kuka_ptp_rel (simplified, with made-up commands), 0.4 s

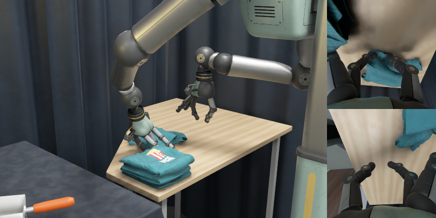R joints -4 5 -25 108 14 -102 14, 405 -111 873, 0 1 -100, 100 -3 0, 29, tips 0 -24 145, 23 103 129, 0 22 146, -23 102 129. L joints 48 24 -83 62 -49 -9 -59, 520 75 769, 2 -37 -93, 99 11 -2, 21, tips 0 21 145, 23 -102 130, 0 -17 146, -23 -103 129. Torso joints 895. Base. Camera -459 1121 1353, 62 -73 -29, -76 -65 1

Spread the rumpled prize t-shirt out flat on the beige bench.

R: GRIP(28.3)
L: PTP_REL {A1 -0.48, A2 0.55, A3 0.04, A4 1.33, A5 0.25, A6 -0.66, A7 0.39}
L: GRIP(8.1)
L: SET_thumb({thumb_x 0.0, thumb_y -2.4, thumb_z 0.1})
L: SET_middle({middle_x 0.0, middle_y 4.7, middle_z 0.3})
